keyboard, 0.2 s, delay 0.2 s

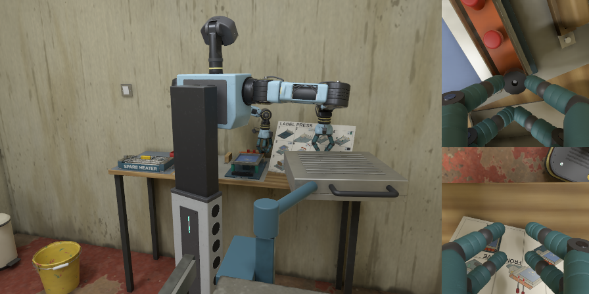R 491 397 1466, 0 100 0, -96 0 27, 21, tips 19 -18 131, 19 18 131, -19 18 131, -19 -18 131. L 253 482 1787, -1 100 0, 66 0 75, 18, tips 19 16 130, 19 -18 131, -19 -6 127, -19 4 126. Base. Camera 1426, 0 25 97, 100 2 0

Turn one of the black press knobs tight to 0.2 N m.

R> x1 L> x15
